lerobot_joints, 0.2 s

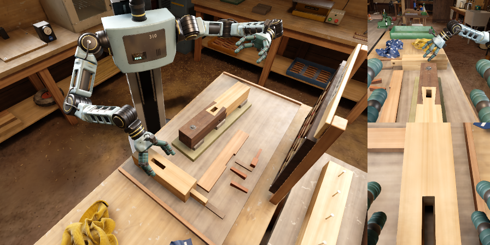R joints 41 32 -40 99 -138 68 -78, 608 -108 114, 59 35 -73, 50 -86 0, 97, tips 19 -57 131, 19 56 131, -19 56 131, -19 -57 131. L joints 136 115 -115 101 -26 82 -156, 379 387 350, 40 -91 -13, -91 -41 3, 95, tips 19 56 131, 19 -55 131, -19 -55 131, -19 55 131. Torso joints 667. Base. Camera 1024 -178 807, -62 25 -75, 38 93 0
{"right_j1.pos": 41.1, "right_j2.pos": 31.6, "right_j3.pos": -40.3, "right_j4.pos": 99.5, "right_j5.pos": -137.9, "right_j6.pos": 68.0, "right_j7.pos": -77.9, "right_grip.pos": 87, "right_thumb_x.pos": 18.6, "right_thumb_y.pos": -56.7, "right_thumb_z.pos": 131.1, "right_index_x.pos": 18.6, "right_index_y.pos": 56.5, "right_index_z.pos": 130.9, "right_middle_x.pos": -18.6, "right_middle_y.pos": 56.5, "right_middle_z.pos": 130.9, "right_ring_x.pos": -18.6, "right_ring_y.pos": -56.6, "right_ring_z.pos": 131.0, "left_j1.pos": 135.8, "left_j2.pos": 115.2, "left_j3.pos": -114.7, "left_j4.pos": 101.0, "left_j5.pos": -26.2, "left_j6.pos": 82.2, "left_j7.pos": -156.4, "left_grip.pos": 85, "left_thumb_x.pos": 18.6, "left_thumb_y.pos": 55.8, "left_thumb_z.pos": 130.7, "left_index_x.pos": 18.6, "left_index_y.pos": -55.4, "left_index_z.pos": 131.1, "left_middle_x.pos": -18.6, "left_middle_y.pos": -55.4, "left_middle_z.pos": 131.1, "left_ring_x.pos": -18.6, "left_ring_y.pos": 55.4, "left_ring_z.pos": 131.1, "t1.pos": 666.9, "forward.pos": 0.0, "left.pos": 0.0, "turn_left.pos": 0.0}

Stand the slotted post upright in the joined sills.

{"right_j1.pos": 39.7, "right_j2.pos": 30.0, "right_j3.pos": -42.1, "right_j4.pos": 95.2, "right_j5.pos": -140.2, "right_j6.pos": 63.6, "right_j7.pos": -78.5, "right_grip.pos": 87, "right_thumb_x.pos": 18.6, "right_thumb_y.pos": -56.9, "right_thumb_z.pos": 130.8, "right_index_x.pos": 18.6, "right_index_y.pos": 56.4, "right_index_z.pos": 130.5, "right_middle_x.pos": -18.6, "right_middle_y.pos": 56.4, "right_middle_z.pos": 130.5, "right_ring_x.pos": -18.6, "right_ring_y.pos": -57.0, "right_ring_z.pos": 130.6, "left_j1.pos": 135.9, "left_j2.pos": 115.2, "left_j3.pos": -114.7, "left_j4.pos": 101.0, "left_j5.pos": -26.2, "left_j6.pos": 82.2, "left_j7.pos": -156.4, "left_grip.pos": 86, "left_thumb_x.pos": 18.6, "left_thumb_y.pos": 56.0, "left_thumb_z.pos": 130.6, "left_index_x.pos": 18.6, "left_index_y.pos": -55.8, "left_index_z.pos": 131.0, "left_middle_x.pos": -18.6, "left_middle_y.pos": -56.0, "left_middle_z.pos": 131.0, "left_ring_x.pos": -18.6, "left_ring_y.pos": 55.7, "left_ring_z.pos": 131.0, "t1.pos": 666.9, "forward.pos": 0.0, "left.pos": 0.0, "turn_left.pos": 0.0}
